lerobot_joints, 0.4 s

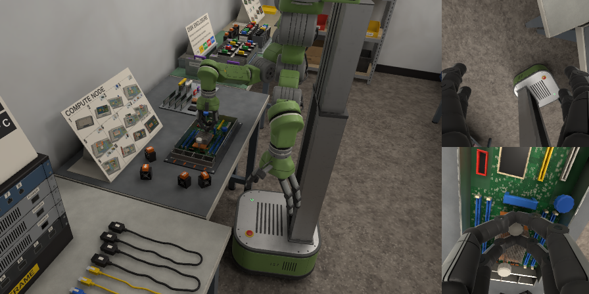R joints -46 -2 39 71 127 139 -10, 380 108 70, 0 0 -100, -100 -4 0, 0, tips 19 -3 146, 18 5 145, -18 5 146, -18 -4 146. L joints 85 -16 78 54 68 -157 127, 115 607 179, 0 0 -100, 81 -58 0, 126, tips 18 74 147, 18 -74 147, -18 -74 147, -18 74 147. Torso joints 753. Base. Camera 197 1362 863, 8 -81 -58, -99 -13 4
{"right_j1.pos": -45.6, "right_j2.pos": -1.8, "right_j3.pos": 39.0, "right_j4.pos": 71.3, "right_j5.pos": 126.5, "right_j6.pos": 139.1, "right_j7.pos": -9.9, "right_grip.pos": 0, "right_thumb_x.pos": 18.6, "right_thumb_y.pos": -3.5, "right_thumb_z.pos": 145.6, "right_index_x.pos": 18.4, "right_index_y.pos": 5.3, "right_index_z.pos": 145.3, "right_middle_x.pos": -18.4, "right_middle_y.pos": 4.9, "right_middle_z.pos": 146.2, "right_ring_x.pos": -18.4, "right_ring_y.pos": -3.8, "right_ring_z.pos": 145.9, "left_j1.pos": 85.4, "left_j2.pos": -15.8, "left_j3.pos": 77.9, "left_j4.pos": 53.9, "left_j5.pos": 67.9, "left_j6.pos": -156.7, "left_j7.pos": 126.7, "left_grip.pos": 100, "left_thumb_x.pos": 18.4, "left_thumb_y.pos": 74.0, "left_thumb_z.pos": 146.6, "left_index_x.pos": 18.4, "left_index_y.pos": -74.1, "left_index_z.pos": 146.5, "left_middle_x.pos": -18.4, "left_middle_y.pos": -74.1, "left_middle_z.pos": 146.5, "left_ring_x.pos": -18.4, "left_ring_y.pos": 74.1, "left_ring_z.pos": 146.5, "t1.pos": 753.0, "forward.pos": 0.0, "left.pos": 0.0, "turn_left.pos": 0.0}

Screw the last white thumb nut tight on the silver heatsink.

{"right_j1.pos": -45.5, "right_j2.pos": 2.2, "right_j3.pos": 30.5, "right_j4.pos": 77.7, "right_j5.pos": 123.6, "right_j6.pos": 143.3, "right_j7.pos": 41.1, "right_grip.pos": 0, "right_thumb_x.pos": 18.0, "right_thumb_y.pos": 30.6, "right_thumb_z.pos": 119.5, "right_index_x.pos": 18.4, "right_index_y.pos": -39.8, "right_index_z.pos": 104.4, "right_middle_x.pos": -18.4, "right_middle_y.pos": -43.0, "right_middle_z.pos": 102.3, "right_ring_x.pos": -18.4, "right_ring_y.pos": 42.3, "right_ring_z.pos": 102.8, "left_j1.pos": 85.5, "left_j2.pos": -15.8, "left_j3.pos": 77.9, "left_j4.pos": 53.9, "left_j5.pos": 67.9, "left_j6.pos": -156.7, "left_j7.pos": 126.7, "left_grip.pos": 100, "left_thumb_x.pos": 18.4, "left_thumb_y.pos": 74.0, "left_thumb_z.pos": 146.6, "left_index_x.pos": 18.4, "left_index_y.pos": -74.1, "left_index_z.pos": 146.5, "left_middle_x.pos": -18.4, "left_middle_y.pos": -74.1, "left_middle_z.pos": 146.5, "left_ring_x.pos": -18.4, "left_ring_y.pos": 74.1, "left_ring_z.pos": 146.5, "t1.pos": 753.1, "forward.pos": -0.3, "left.pos": -0.1, "turn_left.pos": 0.0}
